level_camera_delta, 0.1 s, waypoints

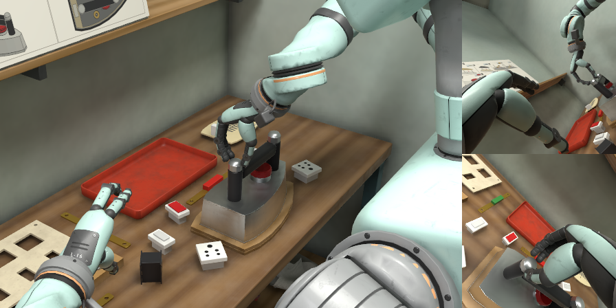R 21 504 893, 0 100 -1, -78 0 63, 20, tips 11 23 105, 19 56 105, 5 55 106. L -135 484 657, 17 53 83, -10 85 -52, 81, tips 13 10 103, 18 -89 104, 3 -90 105. Base. Camera 650, 1 49 87, 100 -3 0

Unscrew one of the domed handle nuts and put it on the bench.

R500500500501577500508t501495500i500503500m500505500 L500500501500500500500i500500500 B500500500
